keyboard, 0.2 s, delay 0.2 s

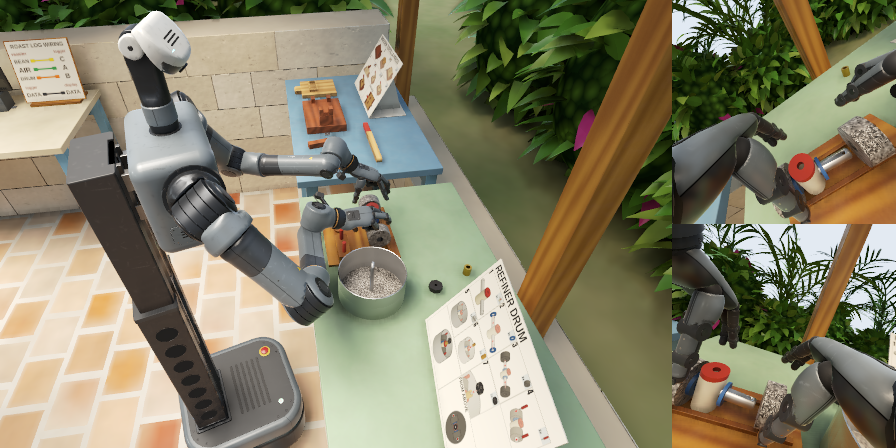R 95 902 987, 40 84 37, 91 -42 -3, 94, tips 17 -8 123, 29 102 125, 6 102 125, -13 40 66. L 103 895 1114, 9 100 -5, -99 8 -15, 93, tips 16 9 123, 28 -100 125, 6 -102 125, -13 -40 67. Base. Camera 1011, -1 67 74, 100 2 0

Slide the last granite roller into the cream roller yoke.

L> d2 r2 s3 i1 j2
